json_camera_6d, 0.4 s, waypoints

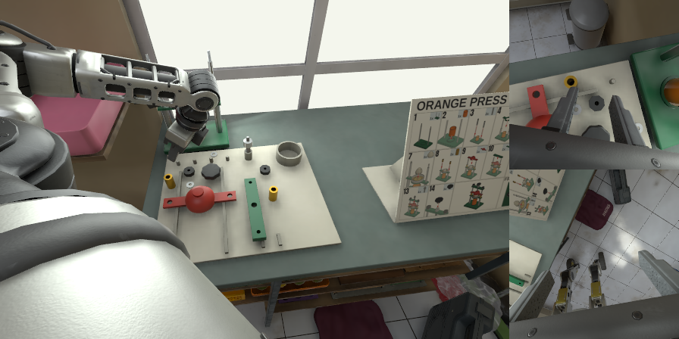R 466 -8 185, 0 67 74, 75 49 -44, 110. L -198 -50 611, -47 49 74, 30 -70 65, 41. Base. Head 41 48. Camera 539, 0 -67 -74
{"right": {"position": [0.466, -0.008, 0.185], "rotation": [0.661, -0.559, 0.501, 0.751, 0.492, -0.440], "gripper": 0.110}, "left": {"position": [-0.198, -0.050, 0.611], "rotation": [-0.833, -0.522, -0.183, 0.297, -0.700, 0.650], "gripper": 0.041}, "base": [0.000, 0.000, 0.000], "head": [0.722, 0.837]}

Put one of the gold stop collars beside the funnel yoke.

{"right": {"position": [0.466, -0.008, 0.185], "rotation": [0.661, -0.559, 0.501, 0.751, 0.493, -0.440], "gripper": 0.110}, "left": {"position": [-0.202, 0.000, 0.612], "rotation": [-0.799, -0.521, -0.301, 0.227, -0.725, 0.650], "gripper": 0.041}, "base": [0.000, 0.000, 0.000], "head": [0.721, 0.837]}
